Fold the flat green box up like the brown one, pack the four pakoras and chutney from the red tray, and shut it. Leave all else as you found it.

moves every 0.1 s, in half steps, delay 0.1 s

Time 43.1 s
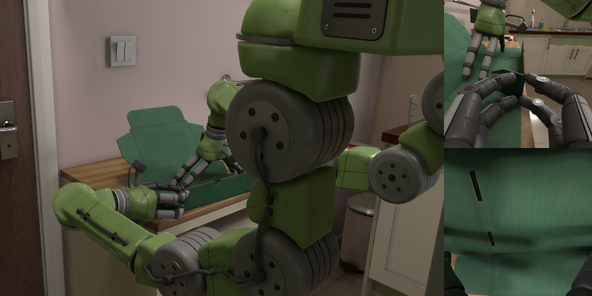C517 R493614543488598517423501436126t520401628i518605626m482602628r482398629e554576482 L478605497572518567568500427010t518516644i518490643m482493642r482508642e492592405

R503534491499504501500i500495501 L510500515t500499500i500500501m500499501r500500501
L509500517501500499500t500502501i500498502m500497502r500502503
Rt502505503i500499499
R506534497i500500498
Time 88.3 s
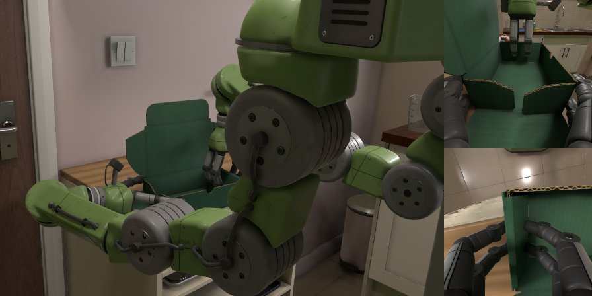C517 R504605526500600500418500443015t519483645i518514645m482515645r482484645e558569477 L467606499578517561562500421126t518579643i518421644m482421644r482578644e479584413

Rt500516492i500477488m500476488r500526487
Rt500517492i500476488m500475487r500527486
R504498498t500518492i500475487m500474487r500528486
Ri500474487m500473486r500529485
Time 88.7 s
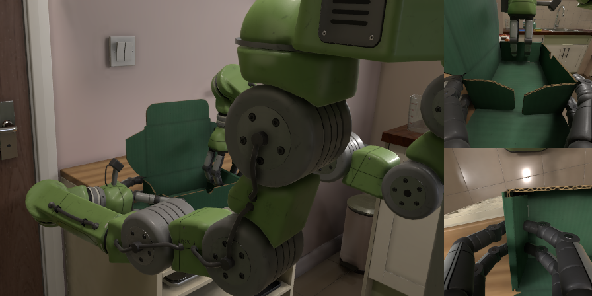C517 R504605526500600500418500443014t519484645i518514644m482514644r482484645e558569477 L467606499578517561562500421126t518579643i518421644m482421644r482578644e479584413

Rt500518492i500475487m500474487r500529485
R501498499 Li500501500
Rt500515492i500478488m500477487r500526485
Ri500477487m500476486r500527484
Rt500512494i500482491m500480490r500522488 Li500501500
Rt500507497i500488495m500487494r500516493 Lt500499501
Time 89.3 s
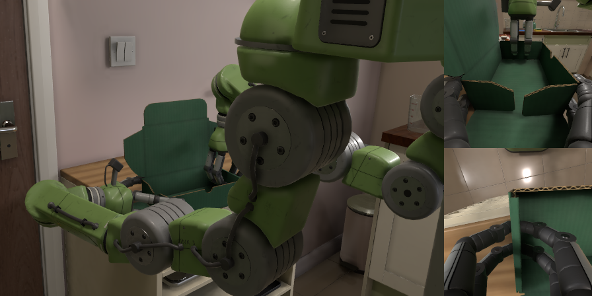C517 R505605526500600500418500443003t519489643i518508642m482509642r482489643e559569477 L467606499578517561562500421126t518580643i518421644m482421644r482578644e479584413

R501502499t500504499i500493498m500492497r500511496 Li500502500
R501506499t500501500i500496499m500494498r500508497
R501506499t500500499i500498499m500496498r500506497 Li500501501
R503508497t500500499i500499500m500498499r500505498e500502500
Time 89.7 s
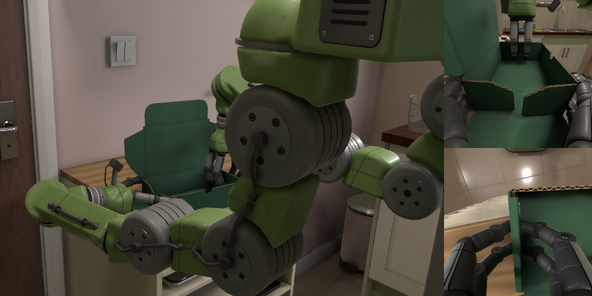C517 R505606526500600500418500443005t519487644i518509643m482509643r482489644e559569477 L467606499578517561561500421126t518580643i518422644m482421644r482578644e479584413

R504512498i500501500m500499500r500504499e501500499
R503514500t500499500m500499500r500503499e501500499 Lt500498501e497498503
R503516497t500499501i500501500m500500501r500502499e501504499 Li500502501e499504501
R503518497e500508500
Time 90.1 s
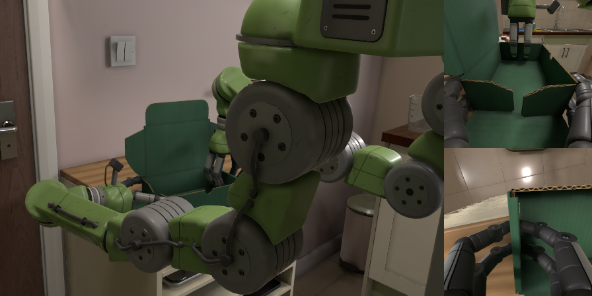C517 R505607526500600500418500443007t519486643i518510643m482510643r482488643e559569476 L467606499578517561561500421126t518580644i518420644m482421644r482578644e479584413

R501514499t500499501i500499500m500499500r500501500e499506501
Rt500503500i500496499m500496499r500504500
Li500502501
Rr500505500 Lt500499500
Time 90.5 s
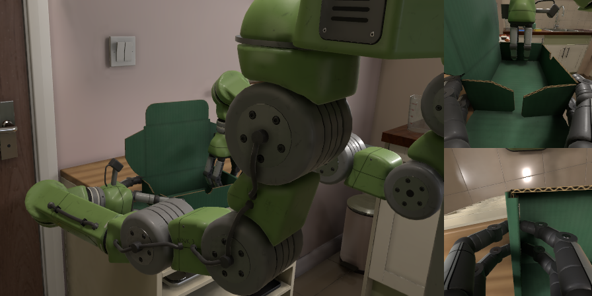C517 R504609526500600500418500443007t519486644i518509643m482510644r482488643e559569476 L467606499578517561561500421126t518579644i518421644m482421644r482578644e479584413

Rr500504500
R504502498t500501500i500499500m500499500r500502500 L490496490i500502501
R504500498t500499500i500501500m500501500r500499500 L475490479
Rt500498500i500501500r500498500e500490500 L465488473i500501500e487494499
R501498499t500497500i500502500m500502500r500497500 L464486471i500499499
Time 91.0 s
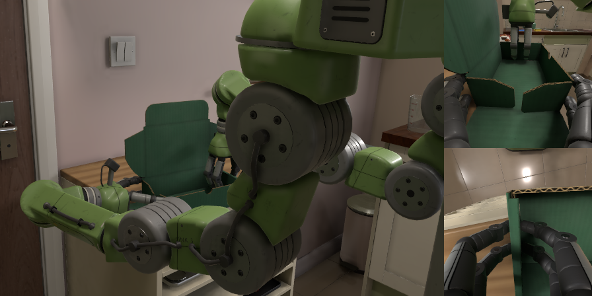C517 R505609526500600500418500443008t519486645i518510644m482511644r482488644e560568476 L463605496578517561562500421126t518578644i518423645m482421644r482578644e476583412

R503490497t500498500 L465488473
R504480498t500499500m500501500e499478501 L467488474t500498501i500500501m500502501e483490500
R503482500t500499501i500504501m500504501r500499501 L474488478t500493503i500507503m500507503r500494503
Rt500498501i500506501m500505501r500497501 L483488483t500488502i500511502m500512502r500489502
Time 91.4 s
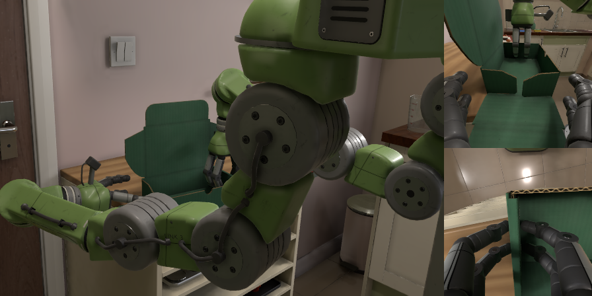C517 R505606526500600500418500443012t519484645i518512644m482513644r482485644e560565476 L455602491578517561562500421126t518577644i518422645m482422644r482578644e471581411

Rt500497501i500506502m500506502r500496502 L493492490i500513502m500511502
Ri500505502 Lt500494500i500511500m500511500r500490500
R504498498t500498501m500503501r500497501 Li500511500m500512500r500489500
Ri500502501 Lt500496500i500511500m500512500r500487500
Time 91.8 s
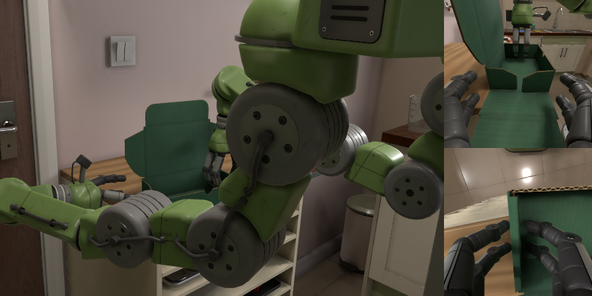C517 R504606526500600500418500443020t519481646i518518646m482518646r482482646e560565476 L453601489578517561562500421114t518566646i518436647m482434647r482566646e471580411

Lt500492500i500511500m500512500r500487500
Rm500501500 Lt500491500i500511500m500512500r500487500
Lt500491500i500511500m500512500r500487500
L503498500t500492500i500511500m500512500r500487500
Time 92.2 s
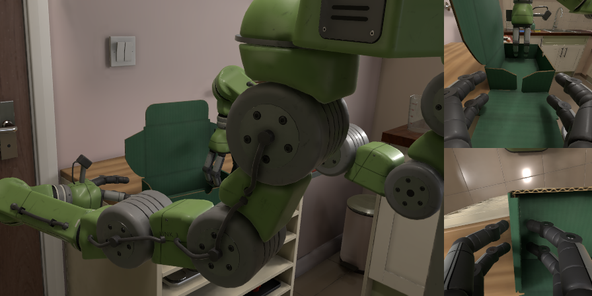C517 R505606526500600500418500443023t519480647i518519647m482519646r482480646e560565475 L454601489578517561562500421094t518558646i518449647m482449647r482551646e471580411

Lt500491500i500512500m500512500r500488500
L503498500t500491500i500512500m500511500r500490500
Lt500490500i500505500m500505500r500495500
Lt500490500i500505500m500504500r500496500
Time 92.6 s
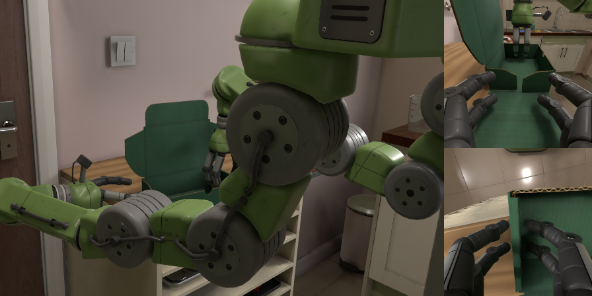C517 R505606526500600500418500443023t519480647i518519647m482520646r482480646e560565475 L454601489578517561562500421070t518548646i518462647m482463647r482537646e471580411

L503498500t500490500
Lt500498500i500506499m500506499r500494499
Ri500501500 Lt500489498i500520495m500520495r500480495
Rt500493502i500507502m500507502r500493502 Lt500479495i500532489m500532489r500468490
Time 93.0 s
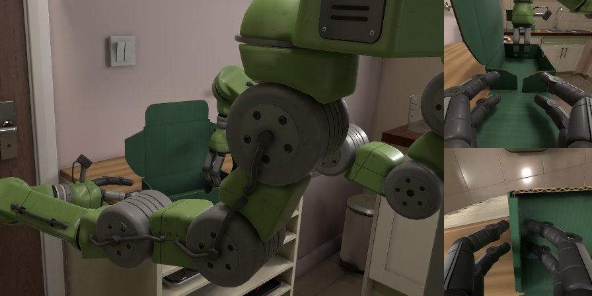C517 R505606526500600500418500443023t519480647i518519647m482520646r482480646e560565475 L454601489578517561561500421054t518537647i518467647m482467646r482533646e470580411

Rt500477505i500524505m500523505r500477505 Lt500473492i500534486m500533487r500467487
Rt500459503i500541503m500541503r500459503 Lt500477493i500521491m500521491r500479491
Rt500455498i500546498m500546498r500455499 Lt500488496i500507498m500508498r500492497
Ri500534495m500534495r500466495 Lt500496499i500499502
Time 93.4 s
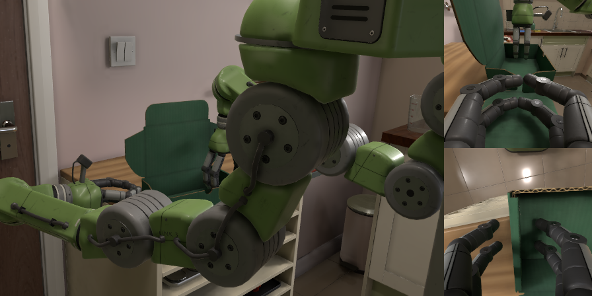C517 R505606526500600500418500443066t519458652i518540652m482540651r482460651e560565476 L454601489578517561562500421000t518512640i518500635m482495638r482506638e470580411

Rt500484496 Lt500497499i500500501m500506497r500493497
Rt500494498
Ri500502499r500497499 Li500501500
Lr500493497
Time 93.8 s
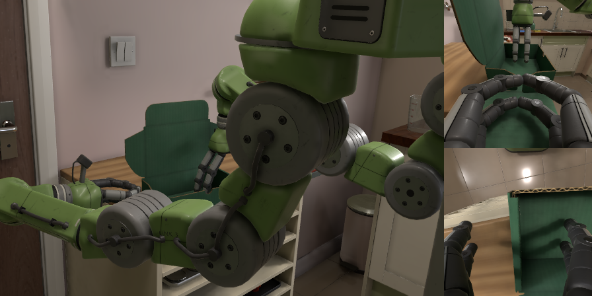C517 R505606526500600500418500443126t519427647i518573647m482573647r482427647e560565475 L454601489578517561562500421000t518511641i518499636m482494639r482506639e470580411

Lt500512506i500477510m500481508r500519508
Lt500518506i500471510m500475508r500525508
Lt500521505i500470508m500473507r500527506
Li500483502
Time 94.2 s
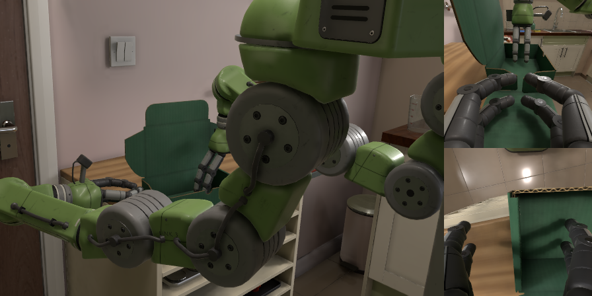C517 R505606526500600500418500443126t519425646i518574647m482574646r482426646e560565475 L454601489578517561562500421020t518520645i518484644m482482645r482518645e470580411

Lr500507500
R503500500501498499500 L500498492500496500500
R501502499507498493500 L492500468500488500500m500499500
R501506499508498488500 L484500444500482500500
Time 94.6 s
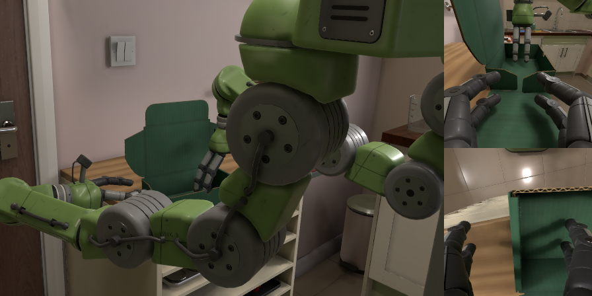C517 R505606526501600500418501442126t519425646i518574647m482574646r482426646e560565475 L453601489577517561562500422050t518533647i518467646m482466647r482533647e471581411

R501512499 L478498430501478501500m500501500
R501518499 L475504424501478501500
R504526498 L473518419500476500500
R504528498 L475524424500476500500
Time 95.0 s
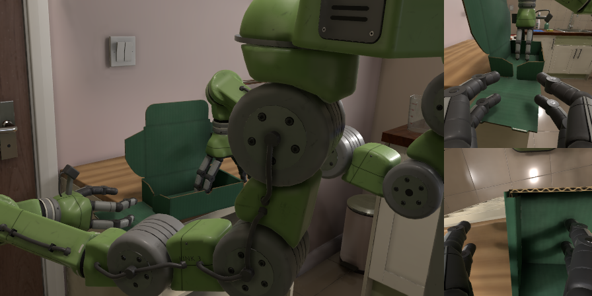C517 R504609526506600504419507442126t519425646i518574647m482574646r482426646e558566475 L448602475566517573574501433050t518533647i518467646m482466647r482533647e478586399

R504528498 L486516456
Rm500499501
Ri500498501
Ri500497501
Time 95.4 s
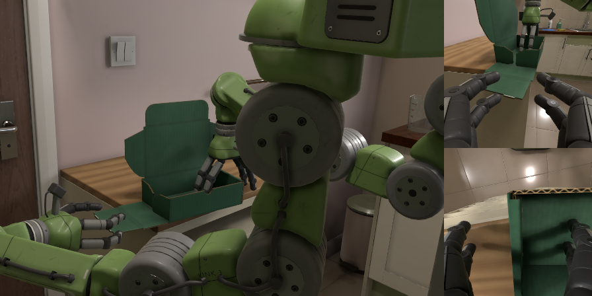C517 R505610526502600502419503441126t519425646i518576645m482576646r482426646e559568475 L444605465558517580581501441050t518533647i518467646m482467647r482533647e481589393

R501522496505500491500i500496502m500497502
hold
Ri500495502m500496501 L497500500
Ri500495502m500496501 L496500502
